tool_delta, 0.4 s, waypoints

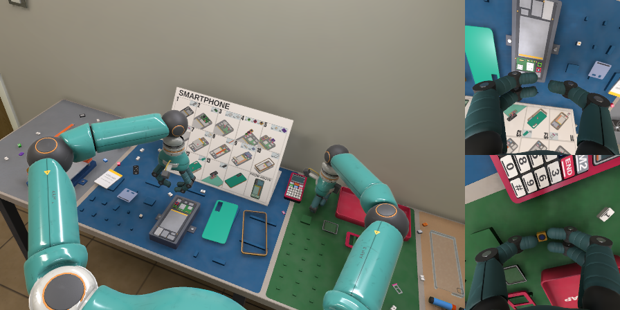R 375 883 791, -1 100 1, 58 0 82, 13, tips 0 -16 129, 12 15 130, -12 14 130. L -109 772 732, -2 100 -3, -97 -2 23, 14, tips 0 17 129, 12 -15 131, -12 -15 130. Base. Camera 881, 6 65 76, 100 -9 0

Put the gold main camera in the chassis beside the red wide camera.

R501500497500500500489t500506501i500493501m500494501 L500500500500500500499t500499499i500499500m500500500 B500500500
